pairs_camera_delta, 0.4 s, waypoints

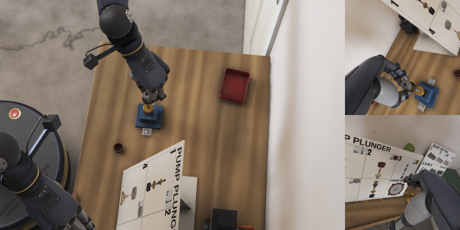R -202 191 1058, -1 40 92, 77 59 -25, 96, tips 15 -12 123, 21 106 124, 4 106 125, -13 107 122, -28 104 102. L -61 -54 1344, -2 39 92, -74 -62 25, 12, tips 14 -33 124, 24 -62 126, 7 -58 124, -9 -41 57, -21 -40 52. Base. Camera 1360, 1 -40 -92

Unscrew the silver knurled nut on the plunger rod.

R: position x=+0 y=+0 z=+0 | L: position x=+0 y=+2 z=-1 rotation rx=+0.9 ry=-19.0 rz=-44.9 grip=-12 thumb thumb_x=+5 thumb_y=-12 thumb_z=-3 index index_x=-1 index_y=+8 index_z=-2 middle middle_x=+0 middle_y=+3 middle_z=-1 ring ring_x=-1 ring_y=-1 ring_z=-1 little little_x=+0 little_y=+0 little_z=+0 | base forward=+0 left=+0 turn_left=+0.0
